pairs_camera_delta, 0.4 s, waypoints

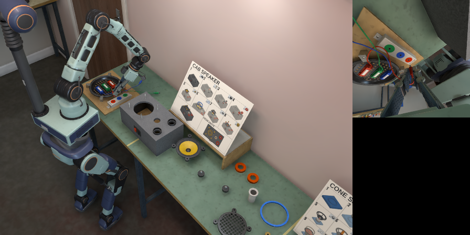R -350 -151 2105, -60 69 41, 22 63 -74, 11. Base. Camera 1532, 1 -69 -72

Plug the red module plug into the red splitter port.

position x=-7 y=+11 z=+9 rotation rx=+2.3 ry=-12.6 rz=+4.3 grip=-11 | base forward=+0 left=+0 turn_left=+0.0
